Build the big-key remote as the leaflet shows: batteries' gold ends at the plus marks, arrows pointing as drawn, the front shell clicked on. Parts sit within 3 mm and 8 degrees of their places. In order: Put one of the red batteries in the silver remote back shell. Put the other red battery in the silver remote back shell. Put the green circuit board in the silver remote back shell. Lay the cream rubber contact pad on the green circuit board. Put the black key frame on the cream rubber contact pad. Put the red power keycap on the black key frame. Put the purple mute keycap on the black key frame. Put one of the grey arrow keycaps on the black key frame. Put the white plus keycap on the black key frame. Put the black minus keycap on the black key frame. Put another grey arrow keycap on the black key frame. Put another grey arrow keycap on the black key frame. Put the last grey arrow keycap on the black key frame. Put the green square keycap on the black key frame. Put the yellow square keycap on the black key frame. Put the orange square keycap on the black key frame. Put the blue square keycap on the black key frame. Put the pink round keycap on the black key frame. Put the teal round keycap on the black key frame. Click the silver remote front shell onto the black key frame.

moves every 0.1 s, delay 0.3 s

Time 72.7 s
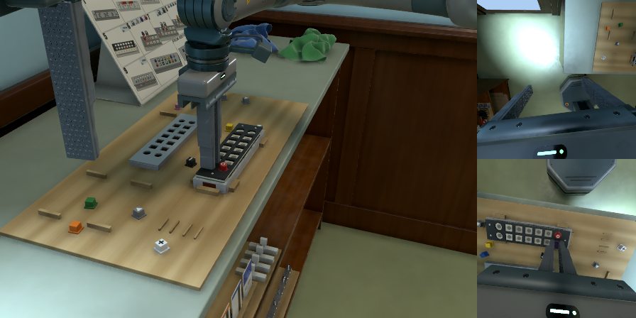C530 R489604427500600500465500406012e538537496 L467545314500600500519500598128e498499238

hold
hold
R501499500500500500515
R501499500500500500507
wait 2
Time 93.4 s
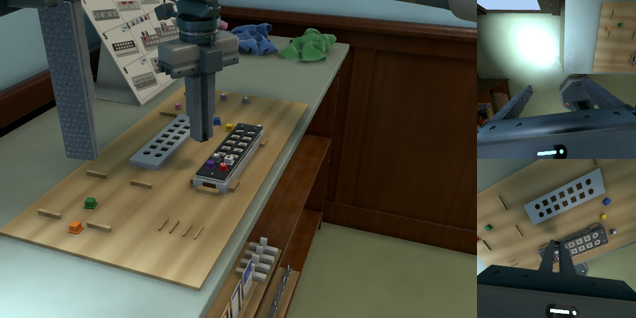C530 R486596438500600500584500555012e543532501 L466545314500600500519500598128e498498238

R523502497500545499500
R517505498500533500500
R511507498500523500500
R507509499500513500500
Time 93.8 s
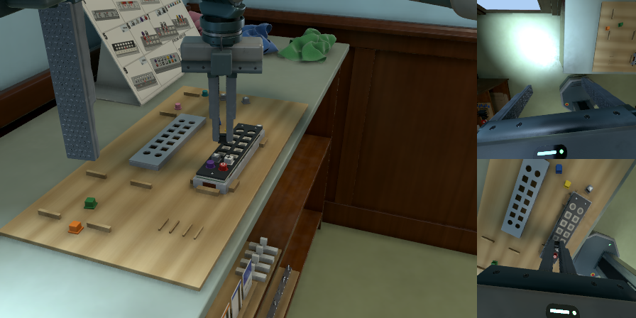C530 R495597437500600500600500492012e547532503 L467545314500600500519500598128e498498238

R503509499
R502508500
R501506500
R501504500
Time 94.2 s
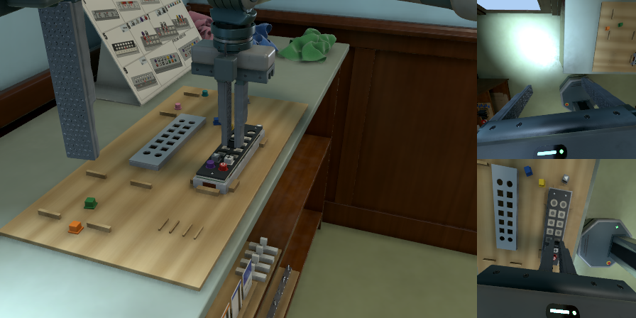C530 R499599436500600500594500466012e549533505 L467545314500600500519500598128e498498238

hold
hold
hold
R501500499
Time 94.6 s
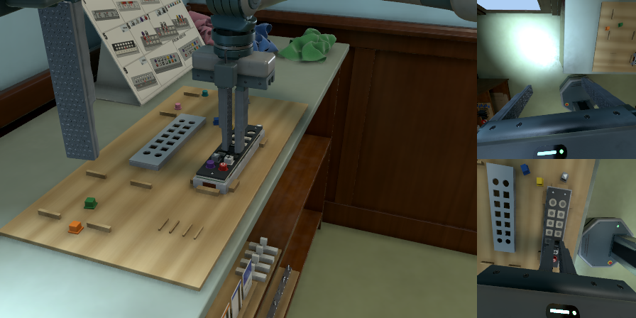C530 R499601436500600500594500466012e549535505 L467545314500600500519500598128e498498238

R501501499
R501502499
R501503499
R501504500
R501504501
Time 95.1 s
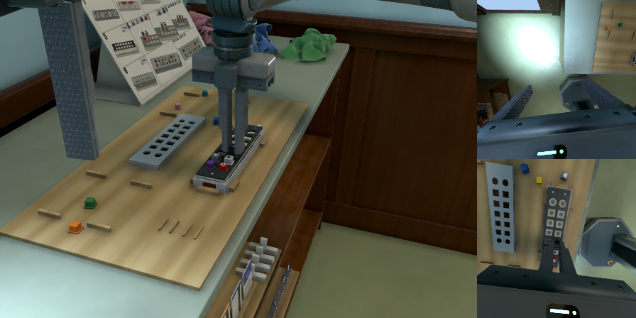C530 R499602436500600500594500466012e549535505 L467545314500600500519500598128e498498238

R501504501
R501503500
R501504500
R501504500500500500500
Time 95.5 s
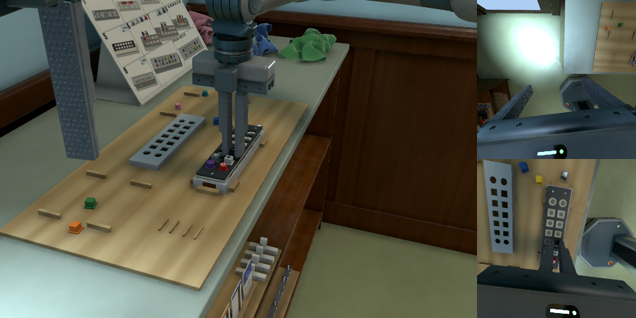C530 R499603436500600500594500466012e549536505 L467545314500600500519500598128e498498238

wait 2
R501500500 Le499505503
R501497500
R501496499
R501496498
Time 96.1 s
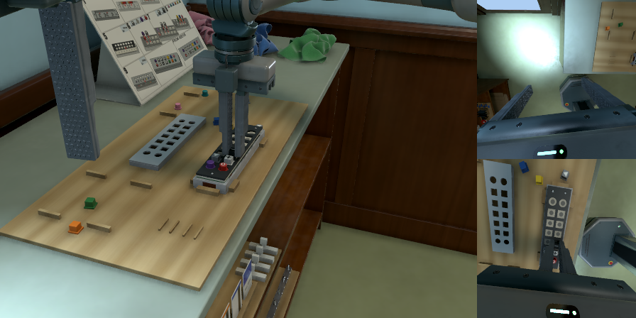C530 R499603436500600500594500466012e549536505 L467545314500600500519500598128e498498238

R501498498
R501500499
R501502500
R501503501
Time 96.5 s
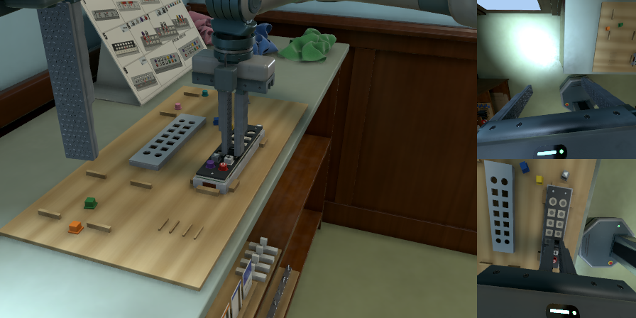C530 R499603436500600500594500466012e549537505 L466545314500600500519500598128e498499238

R501504501
R501503500
R501504500
hold
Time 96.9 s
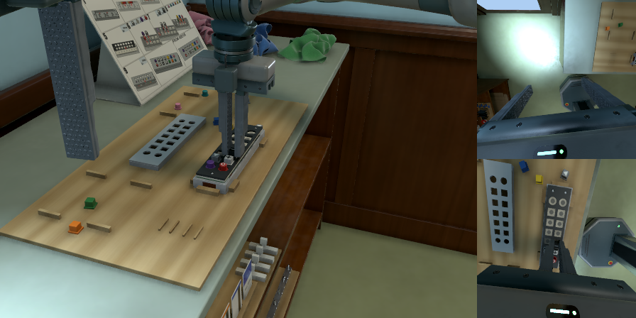C530 R499603436500600500594500466012e549537505 L466545314500600500519500598128e498499238

hold
R501500500
R501497500
R502496501
R502496502
R502498502
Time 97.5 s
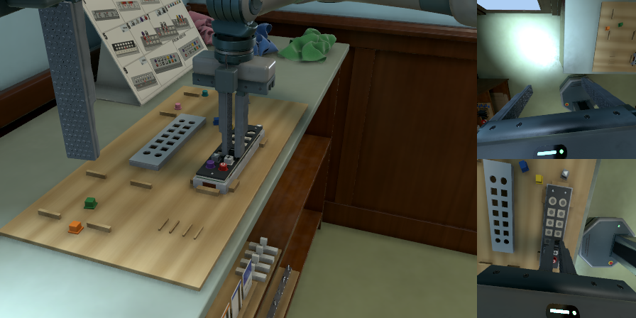C530 R499603436500600500594500466012e549537505 L467545314500600500519500598128e498499238

R502500501
R501502501
R501503501
R501503501
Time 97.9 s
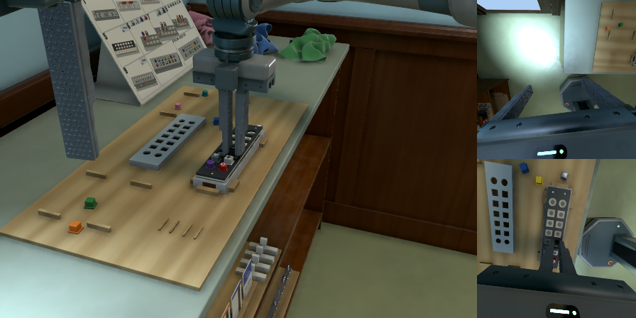C530 R499602436500600500594500466012e549537505 L467545314500600500519500598128e498499238

R501503500
R501502500
hold
hold
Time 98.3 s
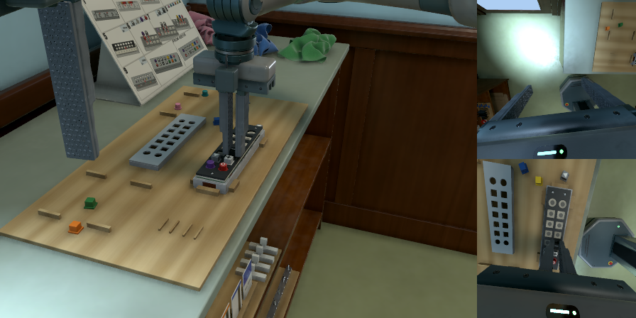C530 R499603437500600500594500466012e550537505 L466545314500600500519500598128e498499238

hold
R501500500500500500515
R501500500500500500507
hold
hold
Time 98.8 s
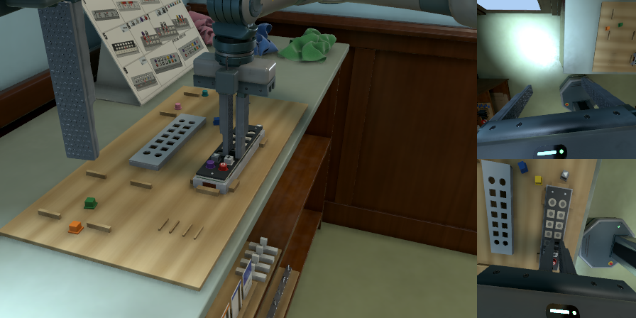C530 R499604437500600500594500466012e550537505 L467545314500600500519500598128e498499238

R501498500
R501494500
R501489500
R501483499
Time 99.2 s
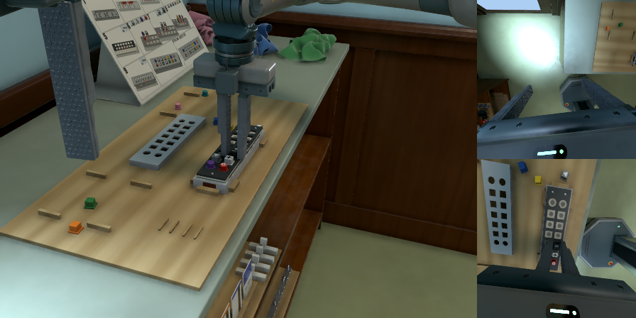C530 R499604437500600500594500466019e550538505 L467545314500600500519500598128e498499238

R501480501
R503482507500501500500
R506486517500503500508
R512493534500507500500
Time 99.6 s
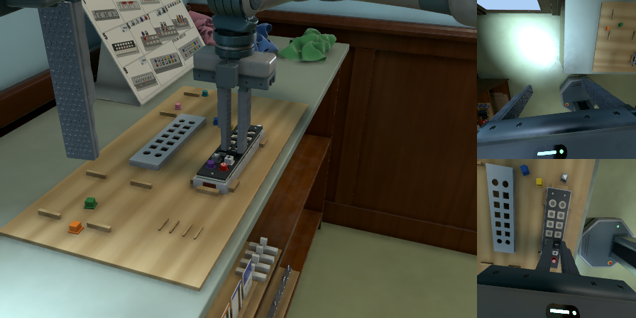C530 R499601437500600500594500466019e550536505 L467545314500600500519500598128e498499238

R518498550500510500500
R523503564500513500500e559496528
R525506570500514500500
R523507566500513500500
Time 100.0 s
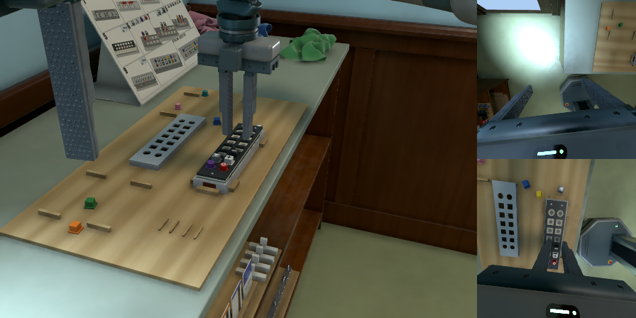C530 R501597444500600500592500461027e554534508 L466545314500600500519500598128e498499238

R520508556500511500500
R515506541501508500500
R510505528501506500500
R506503515
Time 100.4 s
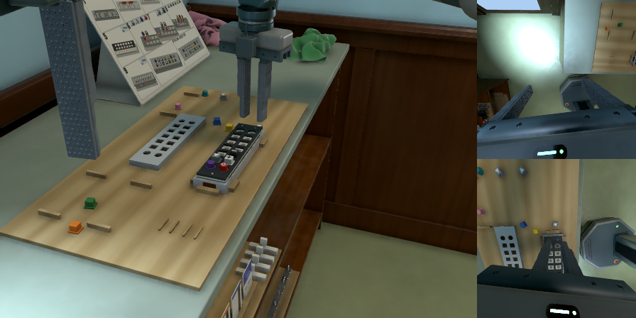C530 R509599466500600499585500448027e575533517 L467545314500600500519500598128e498499238

hold
hold
hold
hold
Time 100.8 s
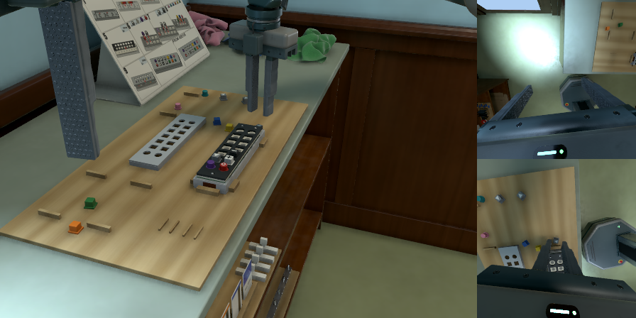C530 R513601476500600500582500442027e585533519 L467545314500600500519500598128e498499238

R500509499500498500500
R500519499500496500500
R500523500500496500500
R501521500500497500500
R501514500
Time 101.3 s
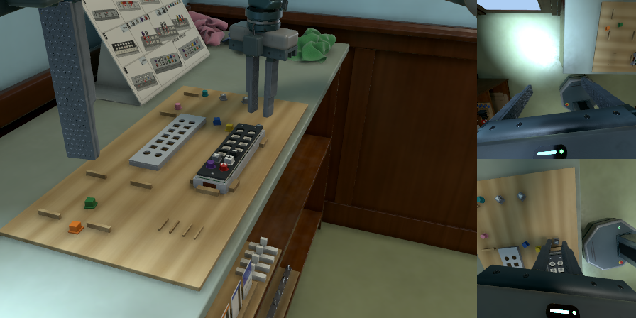C530 R513604476500600500583500444027e586534519 L467545314500600500519500598128e498499238

R501508499
hold
R500501499500499500480
hold
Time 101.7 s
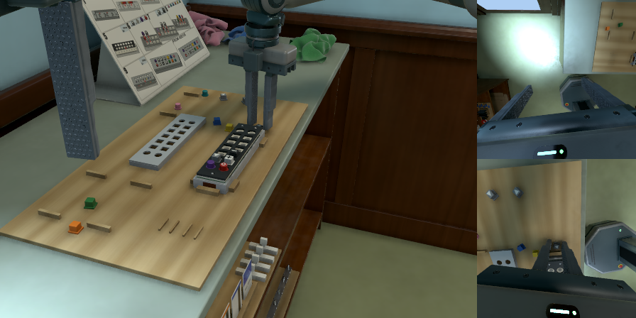C530 R513609476500600500584500446027e586536519 L467545314500600500519500598128e498499238

hold
hold
R501497499
R501490499
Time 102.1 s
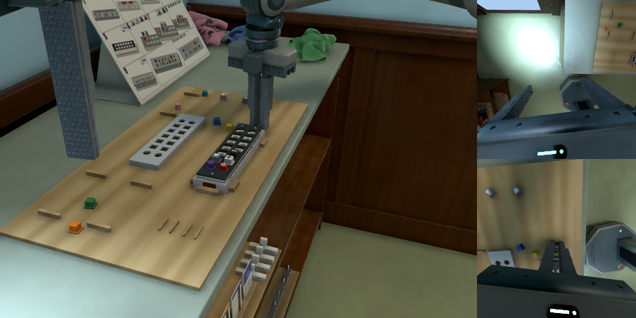C530 R512610476500600500584499446012e585536519 L467545314500600500519500598128e498499238

R501482499
R501474500
R501470499500501500500
R498472494500506500500e492489499
R495477487500513500500
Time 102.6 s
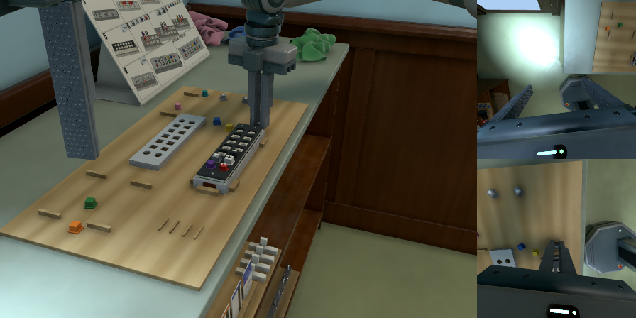C530 R512608476500600500584500446012e585535519 L467545314500600500519500598128e498499238

R489484474501526500500
R484489463500537500500
R480494454500546500500
R477496449500551500500
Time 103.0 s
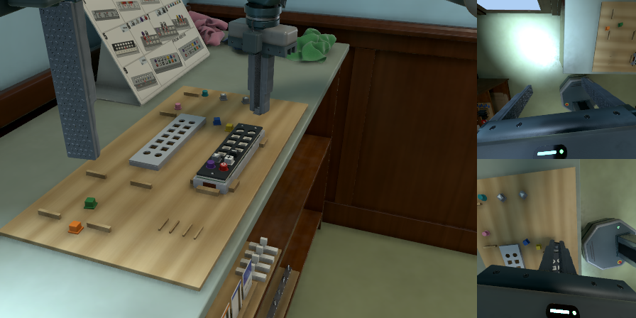C530 R512599474500600500581500441012e584532519 L467545314500600500519500598128e498499238

R476498446500554500500
R476499446500555500500
R478501450500551501500
R481502457500544501500e459501478
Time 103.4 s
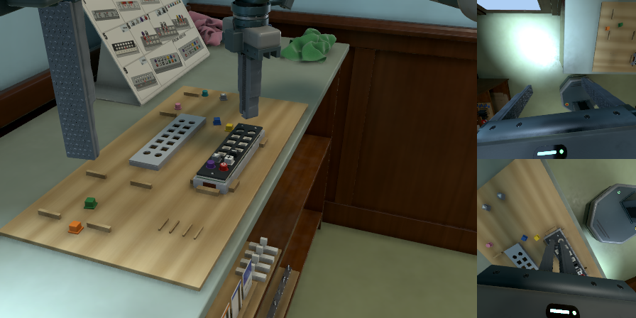C530 R505596461500600500544500410012e570532515 L467545314500600500519500598128e498499238

R487504468500533501500e470503482
R491506479500522500500e479502487
R496508488499513500500e489507492
R499510495e496506497
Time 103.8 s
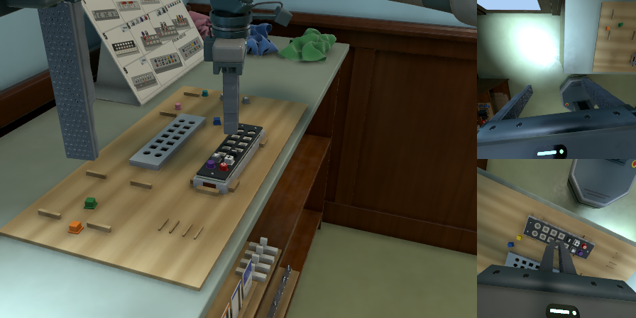C530 R497597444500600500486500401012e553534507 L466545314500600500519500598128e498499238

R500509498
R500507500
hold
hold
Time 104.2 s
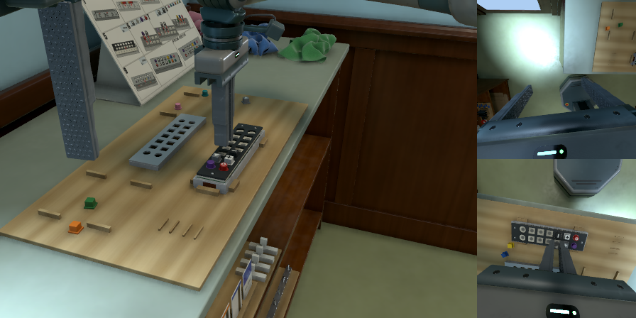C530 R495599438501600500466500406012e548535504 L466545314500600500519500598128e498499238

hold
hold
R501500500501500500500
R501501500
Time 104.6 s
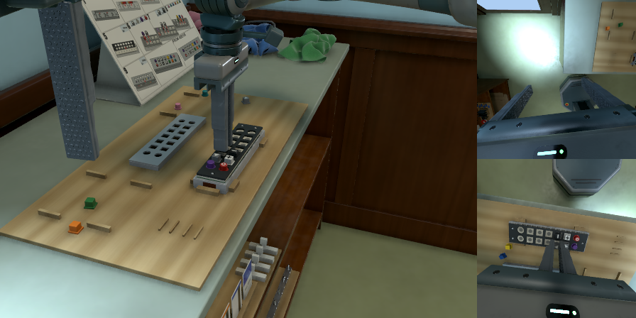C530 R494601438500600499466500406012e548536504 L467545314500600500519500598128e498499238

R500502499
R501503499
R501503499
R501502499
R501502499
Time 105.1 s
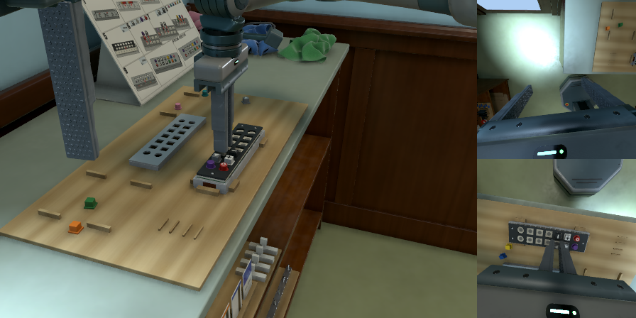C530 R494602438500600500466500406012e548536504 L467545314500600500519500598128e498499238

R501502499
R501503500
R501503500
hold
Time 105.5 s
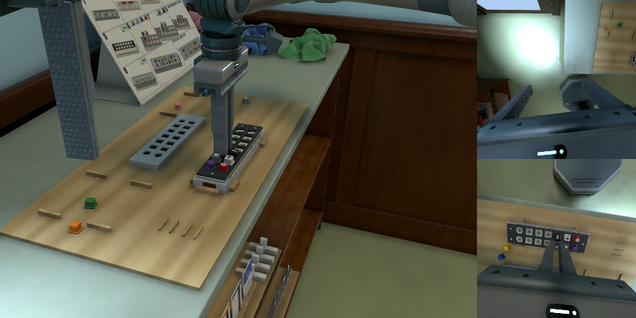C530 R494603438500600500466500406012e548537504 L467545314500600500519500598128e498499238

R501501500
hold
hold
hold
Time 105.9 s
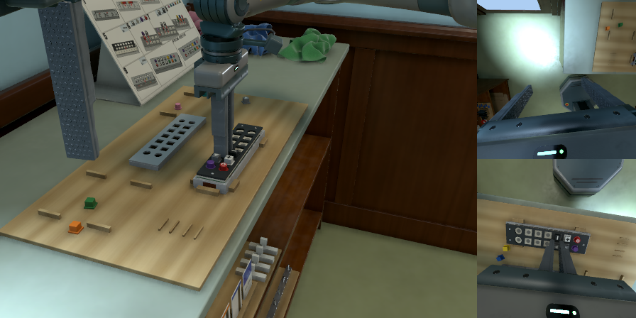C530 R494604438500600500466500406012e548537504 L467545314500600500519500598128e498499238

R501500500500500500514
R501500500500500500503
R501499500
R501493500
R501487500
R501479501
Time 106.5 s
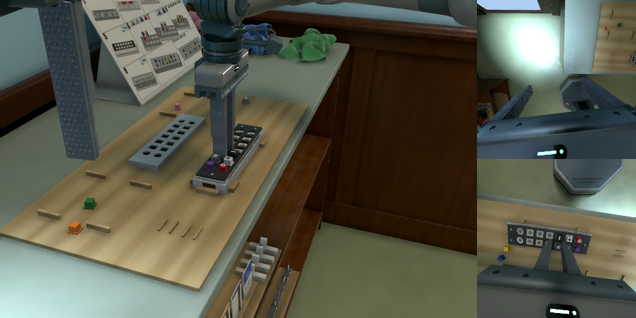C530 R494604438500600500466500406015e548538504 L467545314500600500519500598128e498499238

R501476501
R501478507500498500500
R500484517500496500512
R500491535500493500500
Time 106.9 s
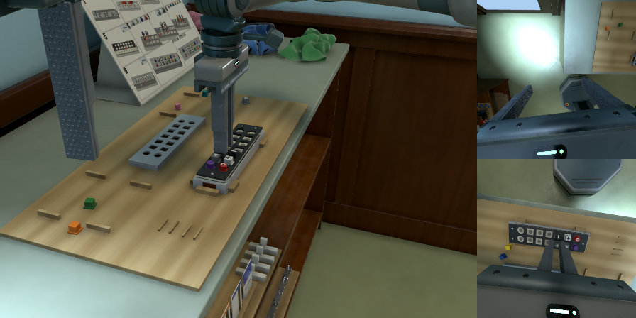C530 R494601438500600500466500406015e548536504 L466545314500600500519500598128e498499238

R499496551500489500500
R498498565500486500500
R498499572500485500500
R498499576500484500500e539497518
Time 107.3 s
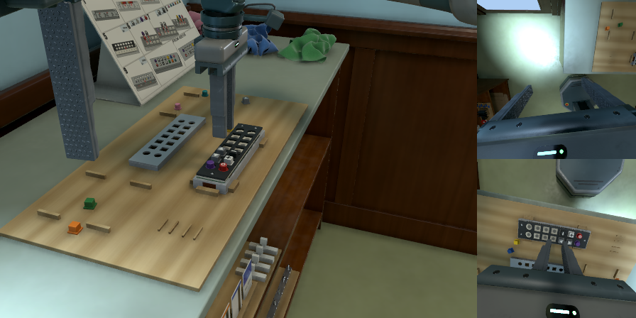C530 R494595443500600500470500405027e551533506 L466545314500600500519500598128e498499238

R498499577500484501500e535494515
R498500578501483501500
R498502578501483501500
R498505578501483500500
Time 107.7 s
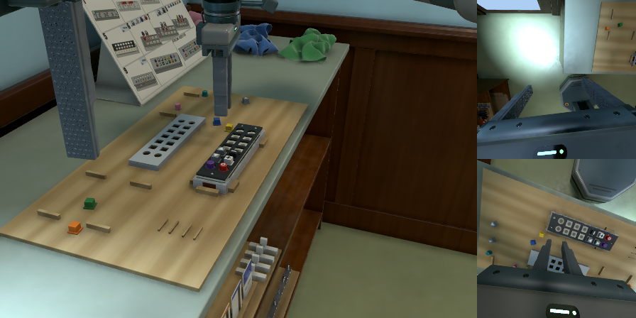C530 R493595467500600500486500401027e564533513 L467545314500600500519500598128e498499238

R498508576501484500500
R499510568501486500500
R499511556501488501500
R500509541501491501500
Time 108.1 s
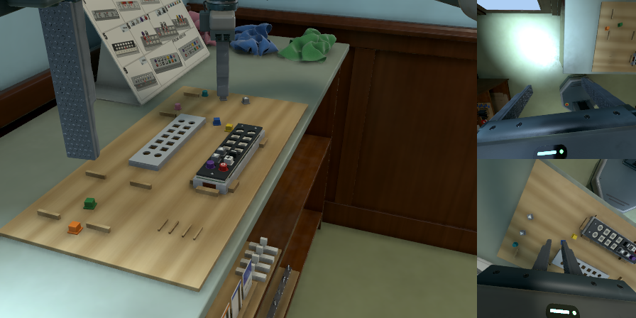C530 R493596493500600499506499400027e575532517 L467545314500600500519500598128e498499238

R500507527501493501500
R500504515
hold
hold
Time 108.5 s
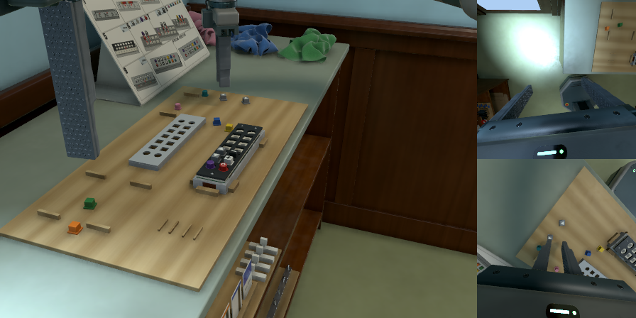C530 R492600514500600499521499402027e578533518 L467545314500600500519500598128e498499238

hold
hold
hold
hold
R500498498
